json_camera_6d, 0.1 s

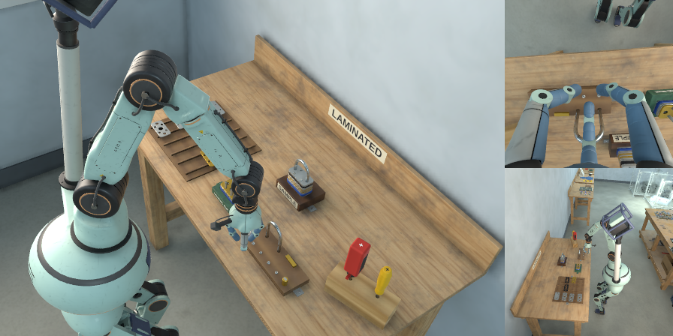R -24 203 1515, -5 70 72, 1 -72 70, 27, tips 0 -21 146, 19 11 147, -18 11 147. Base. Camera 1317, 5 -70 -71
{"arm": {"position": [-0.024, 0.203, 1.515], "rotation": [-0.999, -0.045, -0.026, 0.014, -0.716, 0.698], "gripper": 0.027, "thumb": [0.000, -0.021, 0.146], "index": [0.019, 0.011, 0.147], "middle": [-0.018, 0.011, 0.147]}, "base": [0.000, 0.000, 0.000]}

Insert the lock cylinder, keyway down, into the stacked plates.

{"arm": {"position": [0.011, 0.229, 1.504], "rotation": [-0.988, 0.079, -0.135, -0.151, -0.712, 0.686], "gripper": 0.027, "thumb": [0.000, -0.022, 0.146], "index": [0.019, 0.010, 0.146], "middle": [-0.018, 0.010, 0.147]}, "base": [0.000, 0.000, 0.000]}
